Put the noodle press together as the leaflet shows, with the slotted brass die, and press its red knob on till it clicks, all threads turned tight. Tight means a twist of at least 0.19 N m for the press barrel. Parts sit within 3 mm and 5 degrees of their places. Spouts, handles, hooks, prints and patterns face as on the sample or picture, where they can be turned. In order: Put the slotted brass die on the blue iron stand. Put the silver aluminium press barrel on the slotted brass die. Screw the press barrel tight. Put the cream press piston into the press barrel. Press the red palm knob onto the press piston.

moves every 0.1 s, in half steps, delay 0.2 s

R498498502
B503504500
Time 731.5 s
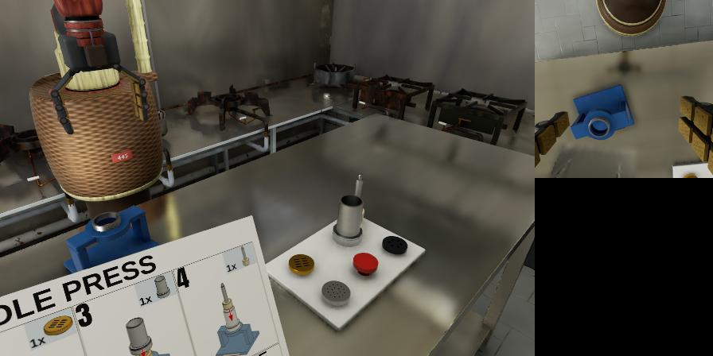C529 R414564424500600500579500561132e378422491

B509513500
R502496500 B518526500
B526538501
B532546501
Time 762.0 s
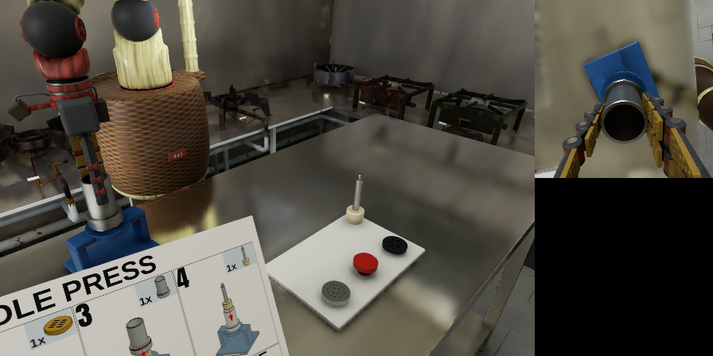C529 R416584393500600500455500589049e408438465

R501498504500622500500
R501498504500620500500
R501498504500620500500
R501498504500620500500
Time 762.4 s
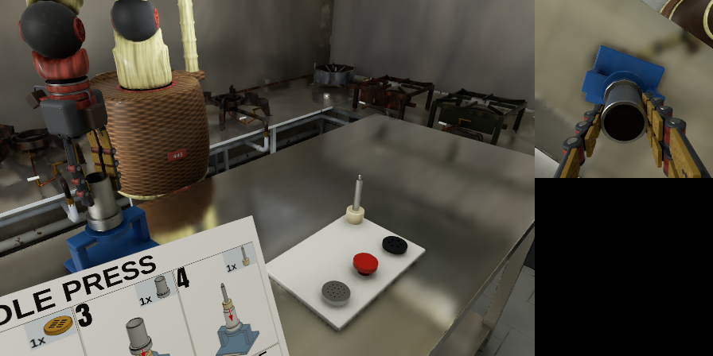C529 R416584393500600500537500593049e408438465

R501498506500622500500
R503498507500622502500
R503498507500622502500
R503498507500620502500
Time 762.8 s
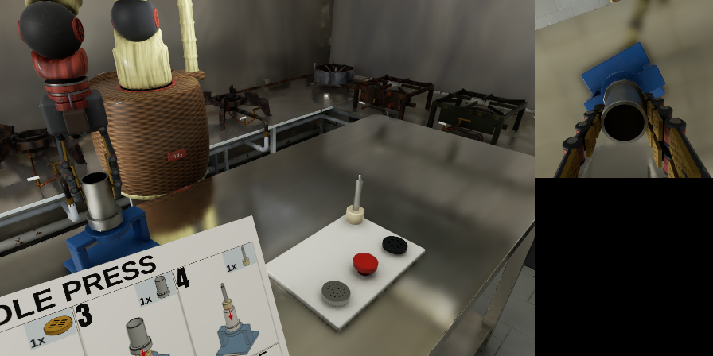C529 R416584393501600500594500535049e408438465

R503498507500620502500
R503498507500620502500
R503498505500622502500
R505498505502622500500
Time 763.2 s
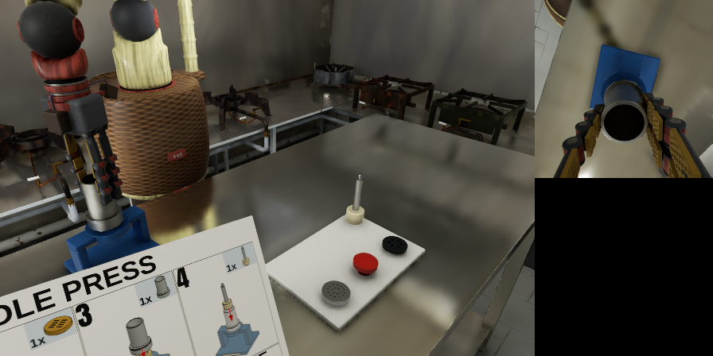C529 R416584393500600499589499455049e408438466

R505498505502620500500
R505498505502620500500
R506498503502614500513
R506498503502576500500
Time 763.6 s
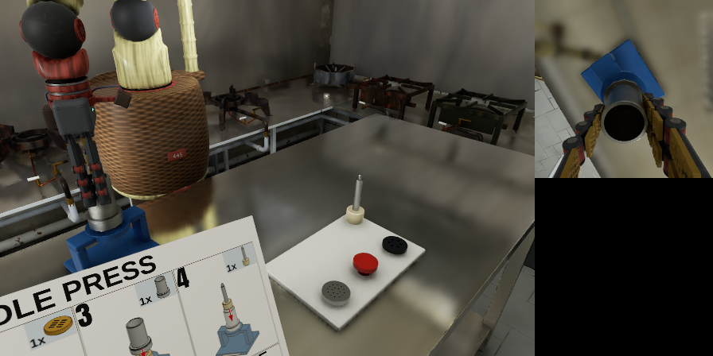C529 R416584393500600499526499403049e408438466

Re503496484
hold
hold
hold
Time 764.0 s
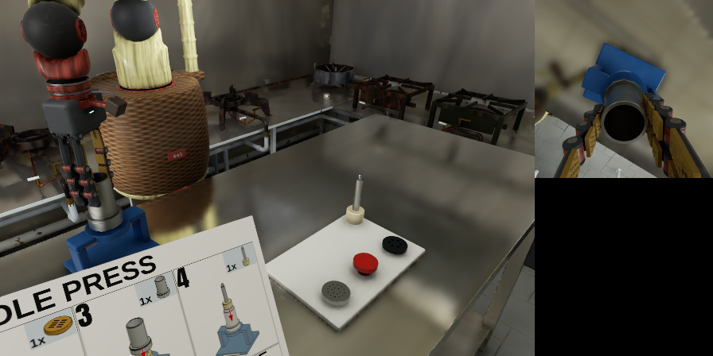C529 R416584393499600499483499401050e408438465

R497494504
hold
R497496504500494500500
R499496504500454500500
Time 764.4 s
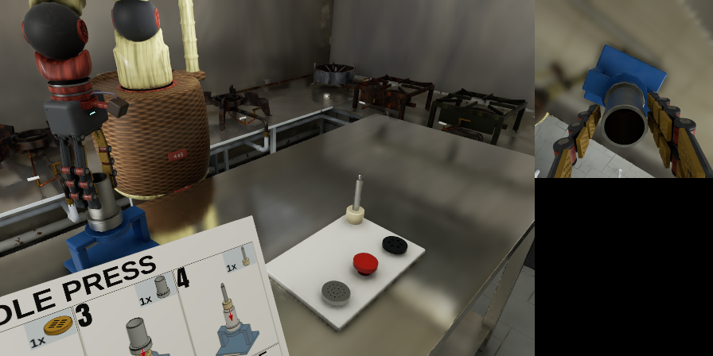C529 R417584393500600500483500401062e408438465

R502496502500410500500
R502496502500386500500
R502496502500382498500
R499496504500382498500
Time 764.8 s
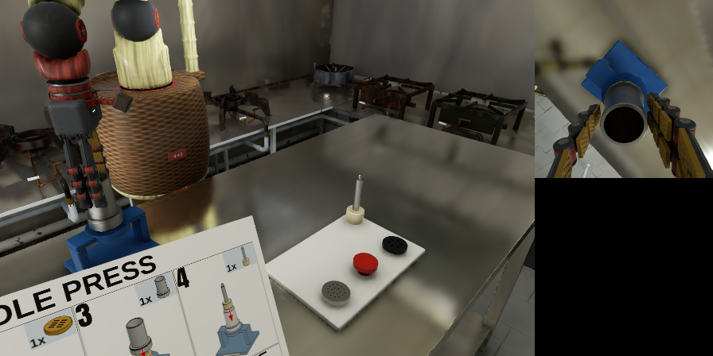C529 R417584393499600500523500403062e408438465

R499496504500382500500
R499498504500380500500
R502496502500380500500
R500496502500382498500
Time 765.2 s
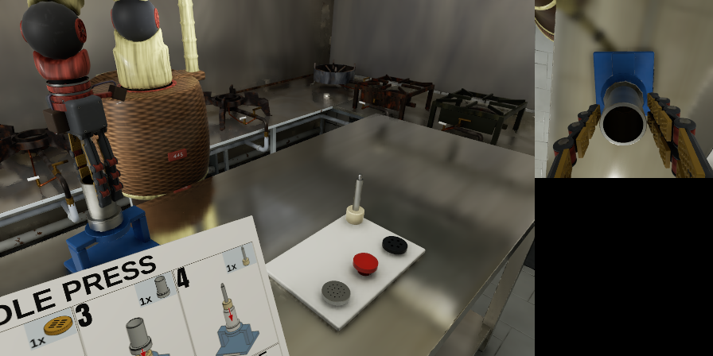C529 R416584393500600500588500452062e408438465

R500496502500382498500
R499498504500382500500
R499496504498380500500
R501496504498380500500
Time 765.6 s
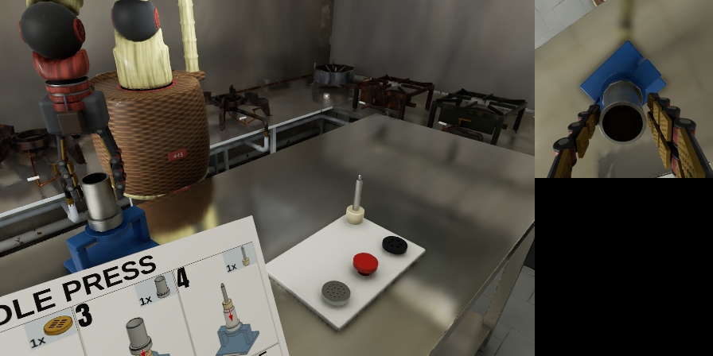C529 R416584393500600500595499533062e408438465

R502496502500382500500
R502498502500382500500
R500496502500382500500
R499496504500380500500
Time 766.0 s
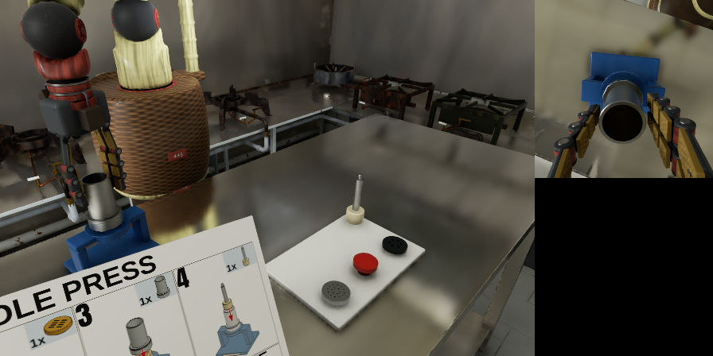C529 R417584393500600500539500592062e408438465

R499496504500380500500
R501498504500382498500
R502496502500382498500
R500496502500382500500
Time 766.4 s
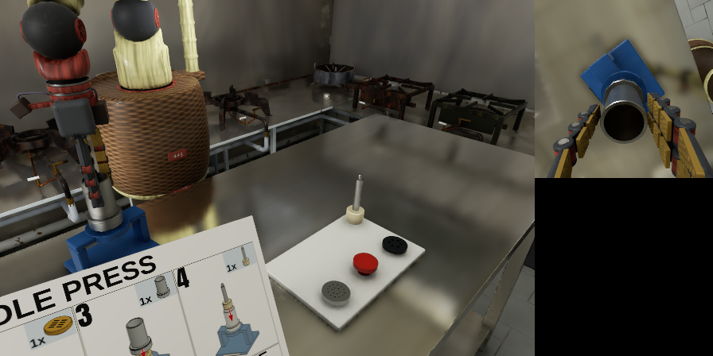C529 R416584393500600500458500591062e408438465

R499496504498388500478
R501498504500424500500
R501496504500464500500
R500496502500490500500
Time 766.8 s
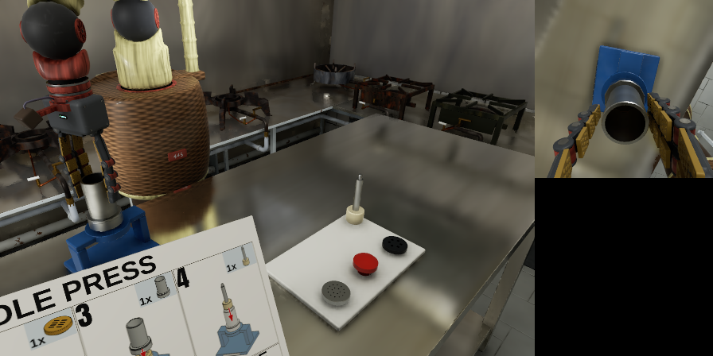C529 R416584393500600500406500534062e408438465

hold
hold
hold
hold
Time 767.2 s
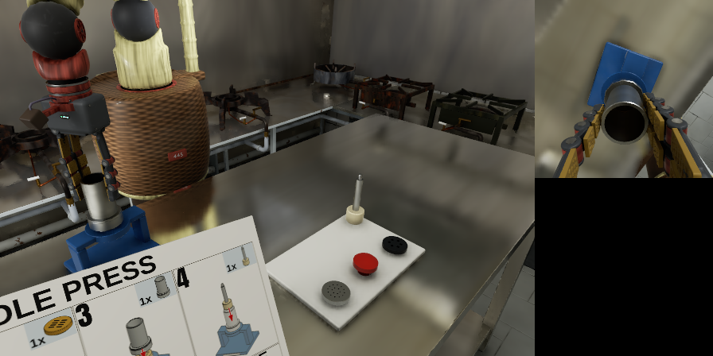C529 R416584393500600501403500525050e408438465

hold
hold
R504498503500546500500
R504498503500594500500
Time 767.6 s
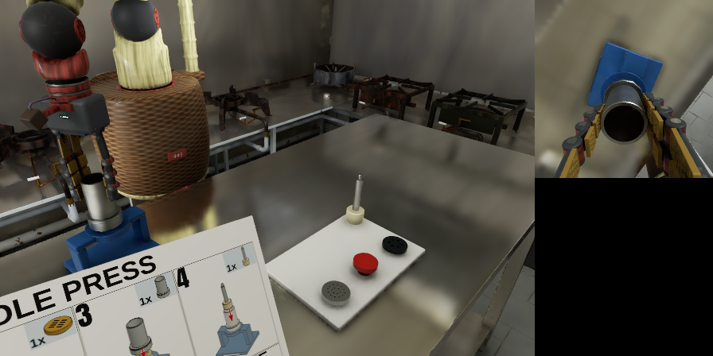C529 R416584393500600500403500526049e408438465

R503498505500618500500
R501498504500620500500
R501498504500620502500
R501498504500620502500
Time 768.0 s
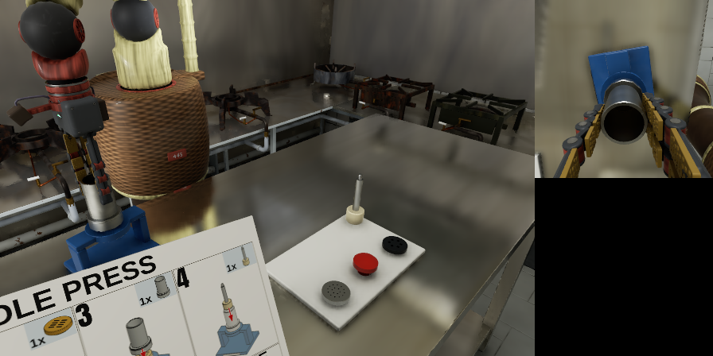C529 R416584393500600500435500576049e408438465

R503498505500620500500
R503498505500622500500
R503498505500622500500
R503498505500622500500
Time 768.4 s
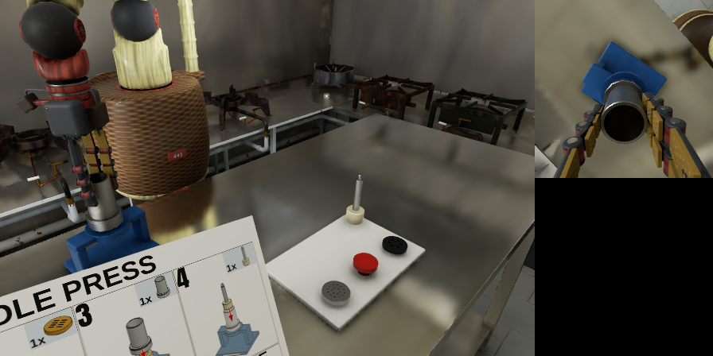C529 R416584393500600500513500599049e408438465

R503498505500620500500
R503498505500620500500
R503496505500620500500
R503496505500620500500
